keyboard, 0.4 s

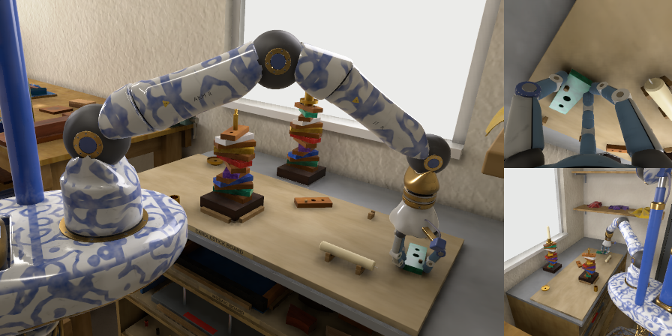R 350 466 722, 7 99 13, -92 1 40, 25, tips 0 -42 149, 6 6 147, -8 5 147. Base. Camera 499, 2 36 93, 100 -5 0

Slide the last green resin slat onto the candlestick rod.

> a14 r37 w7 q1 x15
